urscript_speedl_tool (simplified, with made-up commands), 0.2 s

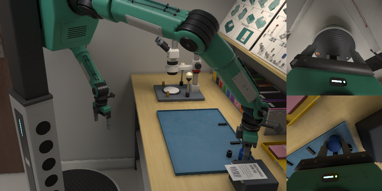R 398 664 882, 0 100 0, -25 0 -97, 43. L -221 843 1399, 0 100 0, 68 0 -73, 110. Base. Camera 1494, 1 43 90, 100 -2 0

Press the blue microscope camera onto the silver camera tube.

right: speedl(in_tool([0.000, 0.000, 0.002, 0.00, -0.01, 0.00]), a=5)
right: rq_move(179)
left: speedl(in_tool([0.000, 0.000, 0.000, 0.00, 0.00, 0.00]), a=5)
left: rq_move(0)
set_base([0.000, 0.000, 0.00])
